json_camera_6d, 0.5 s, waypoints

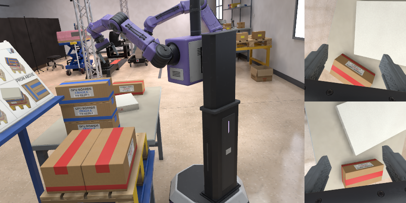R -73 -326 1624, -30 92 26, -95 -25 -21, 94. L -282 -297 1606, 47 82 33, -87 49 4, 94. Base. Camera 565, -9 -94 -32
{"right": {"position": [-0.073, -0.326, 1.624], "rotation": [0.124, 0.307, -0.944, -0.946, -0.250, -0.206], "gripper": 0.094}, "left": {"position": [-0.282, -0.297, 1.606], "rotation": [0.125, 0.306, -0.944, -0.873, 0.486, 0.042], "gripper": 0.094}, "base": [0.000, 0.000, 0.000]}

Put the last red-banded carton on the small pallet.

{"right": {"position": [-0.073, -0.326, 1.624], "rotation": [0.124, 0.307, -0.943, -0.946, -0.251, -0.206], "gripper": 0.094}, "left": {"position": [-0.281, -0.297, 1.606], "rotation": [0.125, 0.307, -0.943, -0.874, 0.485, 0.042], "gripper": 0.094}, "base": [0.137, -0.009, -0.132]}
